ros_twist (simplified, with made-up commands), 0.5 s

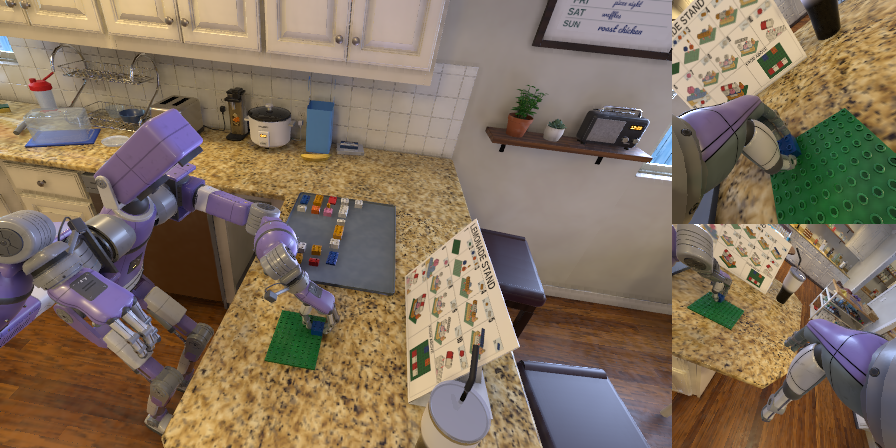R 382 -335 245, 0 0 -100, 100 0 0, 96, tips 15 -12 123, 21 106 124, 4 106 125, -13 107 122. L 660 -48 26, 2 -1 -100, -99 -13 -2, 30, tips 15 -24 124, 23 -69 125, 5 -69 125, -10 -43 56. Base. Camera 811 -610 782, -18 79 -58, 96 27 8

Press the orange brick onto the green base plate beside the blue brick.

right_twist: {linear: {x: 0.000, y: 0.000, z: 0.000}, angular: {x: 0.00, y: 0.00, z: 0.00}}
right_gripper: {position: 0.096}
right_thumb: {thumb_x: 0.000, thumb_y: 0.000, thumb_z: 0.000}
right_index: {index_x: 0.000, index_y: 0.000, index_z: 0.000}
right_middle: {middle_x: 0.000, middle_y: 0.000, middle_z: 0.000}
right_ring: {ring_x: 0.000, ring_y: 0.000, ring_z: 0.000}
left_twist: {linear: {x: -0.005, y: 0.014, z: 0.060}, angular: {x: 0.00, y: 0.00, z: 0.00}}
left_gripper: {position: 0.040}
left_thumb: {thumb_x: 0.000, thumb_y: 0.011, thumb_z: 0.000}
left_index: {index_x: 0.000, index_y: -0.008, index_z: 0.000}
left_middle: {middle_x: 0.002, middle_y: -0.010, middle_z: 0.000}
left_ring: {ring_x: 0.000, ring_y: 0.003, ring_z: 0.014}
cmd_vel: {linear: {x: 0.000, y: 0.000}, angular: {z: 0.000}}
